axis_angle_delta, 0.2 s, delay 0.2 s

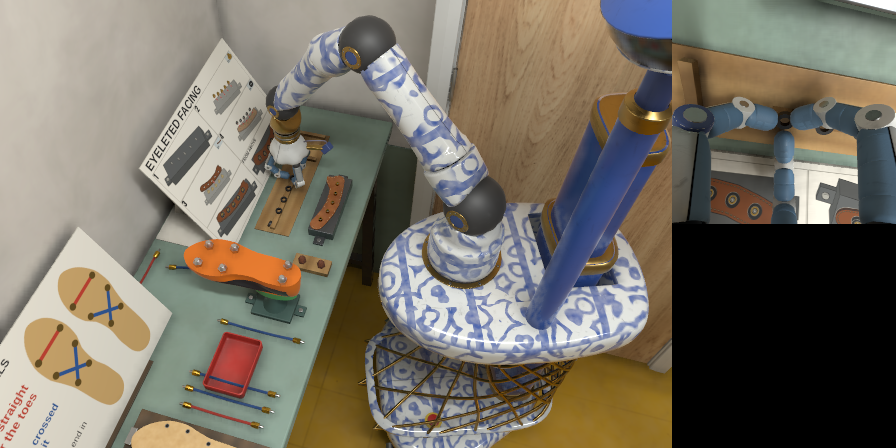R 404 -323 16, 0 0 -100, 64 77 0, 14, tips 0 -15 133, 13 7 133, -14 8 133. Base. Camera 328 662 1178, -1 -58 -81, -100 7 -3

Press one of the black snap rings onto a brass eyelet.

gripper: 0.0; thumb: 0.0 0.5 -0.2; index: -0.7 -0.4 -0.3; middle: 0.7 -0.4 -0.3
